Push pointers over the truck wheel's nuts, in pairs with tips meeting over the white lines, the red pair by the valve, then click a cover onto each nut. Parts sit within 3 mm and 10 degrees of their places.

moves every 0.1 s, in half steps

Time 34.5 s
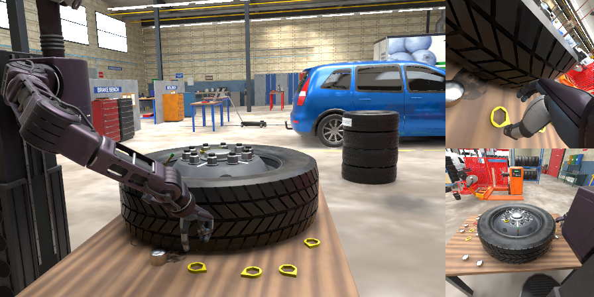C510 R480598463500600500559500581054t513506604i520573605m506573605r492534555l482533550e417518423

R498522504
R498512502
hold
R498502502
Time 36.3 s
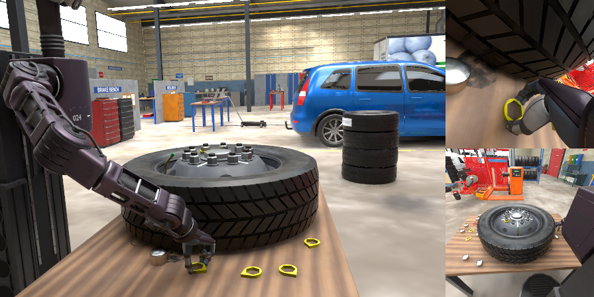C510 R481613464501600500559500580038t513513605i520563605m506563606r492534555l482533550e418529429

Rt500502499i500501500m500500499
Rt501507499i500500499m499499499r500500498l500500498
Rl501500498
Rt501509499i500495500m500496499r500500497
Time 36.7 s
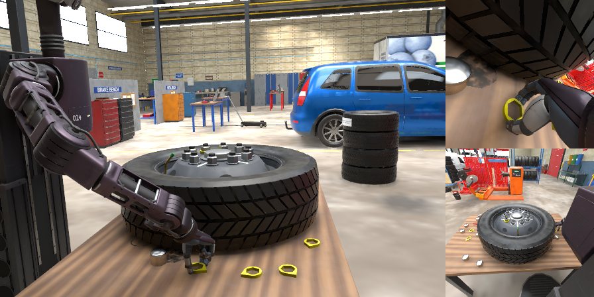C510 R480613463501600500559500580038t513514604i520564605m505564605r492534554l482533548e418529429

Rm500495499l501500498
hold
R498494502r500500498l500500498
R498484502
R500466502
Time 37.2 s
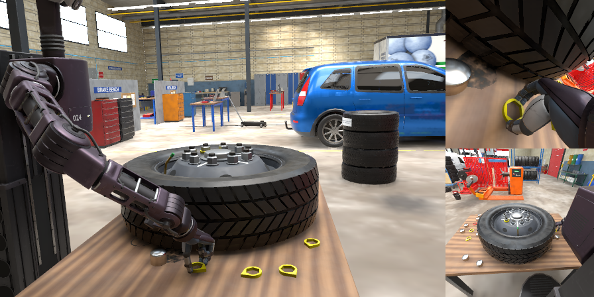C510 R480612464500600500559500580037t513514605i520563606m505564605r492533551l482533546e418528429

R500450502t500508499i499496499r500501498l500501498
R496434502
R494418500500498500500e496434468
R490410498
